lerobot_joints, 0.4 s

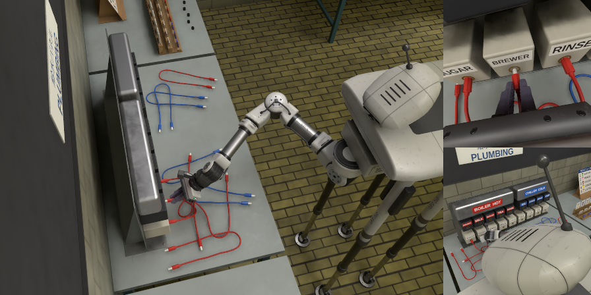R joints 66 101 -106 105 -125 40 61, 876 -137 79, 73 -1 -69, 1 -100 2, 12. Torso joints 659. Base. Camera 939 706 1640, -17 -55 -82, -97 25 3
{"j1.pos": 65.8, "j2.pos": 101.0, "j3.pos": -105.9, "j4.pos": 104.7, "j5.pos": -125.5, "j6.pos": 40.1, "j7.pos": 60.6, "grip.pos": 11, "t1.pos": 659.5, "forward.pos": 0.0, "left.pos": 0.0, "turn_left.pos": 0.0}

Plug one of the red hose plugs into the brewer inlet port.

{"j1.pos": 64.7, "j2.pos": 100.8, "j3.pos": -106.0, "j4.pos": 102.9, "j5.pos": -124.6, "j6.pos": 39.8, "j7.pos": 59.7, "grip.pos": 0, "t1.pos": 659.4, "forward.pos": -0.1, "left.pos": 0.0, "turn_left.pos": 0.0}
